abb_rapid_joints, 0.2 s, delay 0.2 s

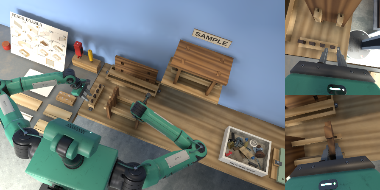R joints 61 45 -68 128 -133 96 77, 527 -177 139, 44 -3 -90, -7 -100 -1, 18. L joints 67 55 -79 113 -87 65 -41, 517 171 100, -2 -48 -88, -100 5 0, 31. Torso joints 685. Base. Camera -134 -253 1541, 48 6 -88, 29 -95 9
T_ROB_R: MoveAbsJ [60.6,45.3,-68.5,127.9,-132.5,96.5,76.9], vmax, fine, tool0;
T_ROB_R: g_MoveTo 17.7;
T_ROB_L: MoveAbsJ [67.2,55.2,-78.8,112.6,-86.7,65.2,-41.0], vmax, fine, tool0;
T_ROB_L: g_MoveTo 30.7;
Set_torso [684.7];
Set_base [0.0,0.0,0.0];

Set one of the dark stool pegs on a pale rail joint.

T_ROB_R: MoveAbsJ [60.6,45.3,-68.4,127.9,-132.4,96.4,76.9], vmax, fine, tool0;
T_ROB_R: g_MoveTo 0.0;
T_ROB_L: MoveAbsJ [66.4,54.1,-79.3,111.9,-87.3,64.9,-41.2], vmax, fine, tool0;
Set_base [0.0,-0.2,0.0];
